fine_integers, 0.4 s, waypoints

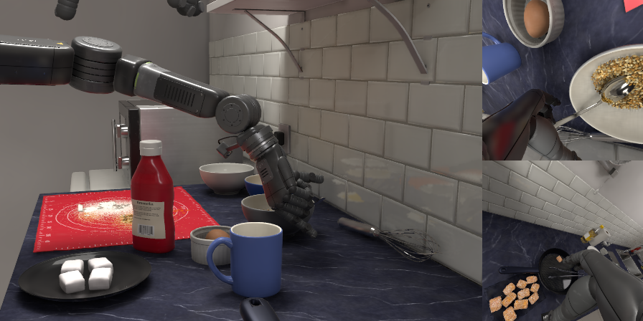R 556 12 1288, 0 0 -100, 100 0 0, 96, tips 15 -12 123, 21 106 124, 4 106 125, -13 107 122, -28 104 102. L 596 575 983, 72 53 -45, -5 68 73, 70, tips 15 12 123, 15 -104 124, 6 -44 74, -10 -41 66, -22 -40 59. Camera 801 -385 1234, -34 93 -17, 94 34 0
55557,1217,128785,22199,22189,-5,9600,1493,-1202,12307,2112,10563,12425,394,10632,12533,-1255,10667,12163,-2816,10435,10223,59649,57457,98334,3441,21551,9612,7038,1512,1168,12302,1512,-10367,12435,643,-4373,7383,-976,-4053,6590,-2171,-3959,5946

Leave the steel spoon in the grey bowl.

55557,1212,128784,22198,22187,0,9600,1492,-1200,12307,2112,10562,12425,393,10631,12533,-1256,10666,12164,-2816,10434,10224,59522,57366,98347,3440,21551,9613,7096,1481,1185,12340,1510,-10541,12373,644,-4386,7367,-979,-4022,6548,-2157,-3961,5960
